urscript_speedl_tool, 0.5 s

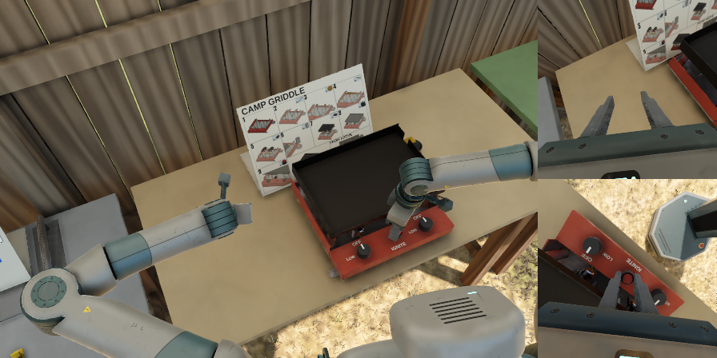R 294 1134 612, 0 100 0, -58 0 -82, 27. L -156 1047 637, -3 82 57, 100 0 5, 59. Base. Camera 1239, -4 82 58, 100 5 0

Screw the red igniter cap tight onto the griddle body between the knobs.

speedl(in_tool([-0.001, 0.000, 0.015, -0.01, 0.01, -0.02]), a=5) # right
rq_move(210) # right
speedl(in_tool([0.000, 0.000, 0.000, 0.00, 0.00, 0.00]), a=5) # left
rq_move(137) # left
set_base([0.000, 0.000, 0.000])
